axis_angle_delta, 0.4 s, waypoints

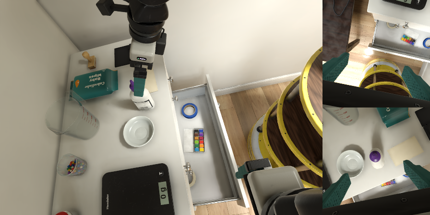R 798 -126 818, 34 -6 -94, -20 -98 -1, 110. L 625 225 835, 0 0 -100, 0 -100 0, 110. Camera 707 181 1203, 12 -44 -89, -97 13 -20

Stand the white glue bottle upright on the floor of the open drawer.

right position: 4.1 -0.9 -12.0; rotation: -0.10 0.40 0.91 1.1; gripper: 8.8
left position: 0.0 0.0 0.0
